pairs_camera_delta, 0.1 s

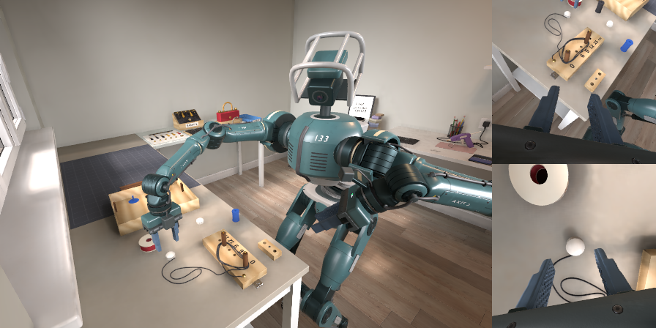R -255 253 798, 3 92 40, 68 -31 66, 52. L 181 143 608, -66 50 56, 41 -38 83, 38. Base. Camera 604, -3 -92 -39

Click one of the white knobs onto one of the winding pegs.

R: position x=+0 y=+3 z=+2 rotation rx=+0.0 ry=-0.1 rz=+0.0 | base forward=+0 left=+0 turn_left=+0.0
